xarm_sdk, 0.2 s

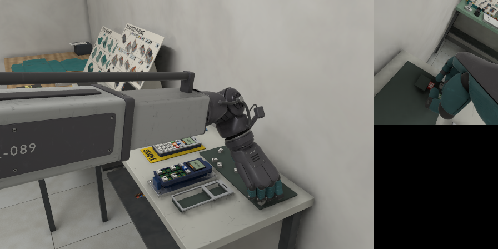R 724 -80 17, 28 6 -96, -23 -96 -13, 3, tips 18 32 104, 18 64 105, 6 36 87, -9 31 79, -18 32 70. Base. Camera 176 -379 479, 63 64 -43, 72 -70 1
arm.set_servo_cartesian([723.8, -79.6, 17.3, -172.2, -14.7, -15.6])
arm.set_gripper_position(27)
arm.move_thumb(17.5, 32.1, 103.8)
arm.move_index(18.0, 63.7, 105.3)
arm.move_middle(6.1, 36.4, 86.9)
arm.move_ring(-9.0, 31.2, 78.6)
arm.move_little(-18.1, 32.3, 69.9)
base.move(0.0, 0.0, 0.0)

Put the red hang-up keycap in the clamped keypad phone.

arm.set_servo_cartesian([726.3, -80.5, 14.9, -172.2, -14.7, -15.6])
arm.set_gripper_position(48)
arm.move_thumb(17.5, 30.1, 103.8)
arm.move_index(18.0, 65.2, 104.8)
arm.move_middle(6.0, 36.8, 86.7)
arm.move_ring(-9.1, 31.0, 78.0)
arm.move_little(-17.7, 32.9, 70.8)
base.move(-0.2, 0.0, 0.0)
